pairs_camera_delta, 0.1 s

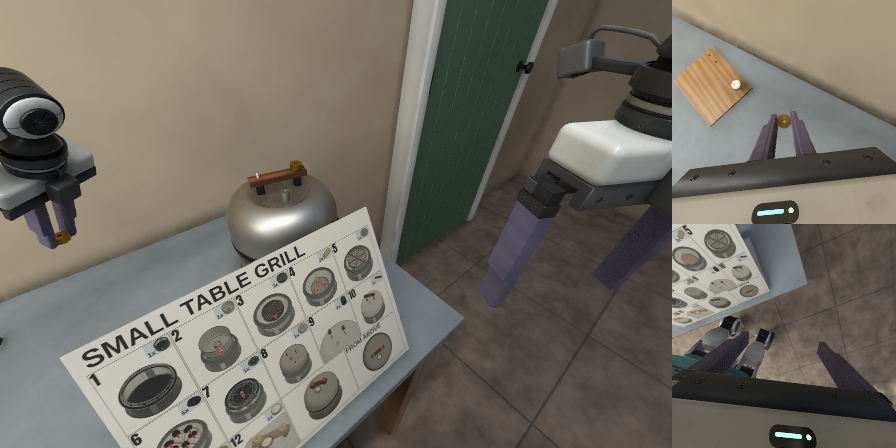R 230 62 300, 0 77 63, 99 -10 12, 128. L -489 18 498, -46 61 65, 25 -61 75, 24. Base. Camera 551, 0 -77 -63

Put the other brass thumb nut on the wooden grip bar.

R: position x=+0 y=+0 z=+0 | L: position x=+56 y=-33 z=+8 rotation rx=+0.1 ry=+2.4 rz=+1.6 grip=-10 | base forward=+0 left=+0 turn_left=+0.0
